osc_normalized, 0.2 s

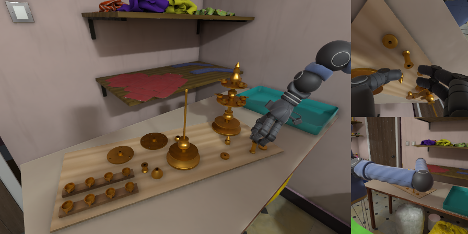R 575 -432 75, 24 42 -87, -62 76 20, 33, tips 0 -29 158, 15 27 160, -15 27 160. Camera 282 136 478, 73 -48 -49, -55 -84 2

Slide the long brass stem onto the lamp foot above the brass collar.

[-0.004, 0.005, -0.100, 0.000, 0.000, 0.001, 0.56, 0.000, 0.000, 0.000, 0.000, 0.000, 0.000, 0.000, 0.000, 0.000]
